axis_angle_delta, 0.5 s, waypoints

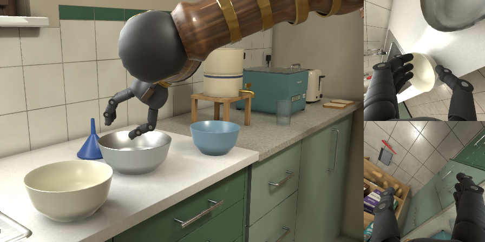R 699 -237 204, 0 0 -100, 0 100 0, 126, tips 0 -75 145, 23 74 147, 0 74 147, -23 74 147. L 458 641 182, 17 61 -78, -9 -78 -63, 47, tips 0 33 145, 23 -32 146, 0 -32 146, -23 -32 146. Camera -453 584 408, 97 -9 -23, -10 -100 0

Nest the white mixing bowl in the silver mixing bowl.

left position: -5.9 0.5 -1.9; rotation: -0.18 0.22 0.96 20.6; gripper: 4.7; thumb: 0.0 0.0 0.0; index: 0.0 0.0 0.0; middle: 0.0 0.0 0.0; ring: 0.0 0.0 0.0
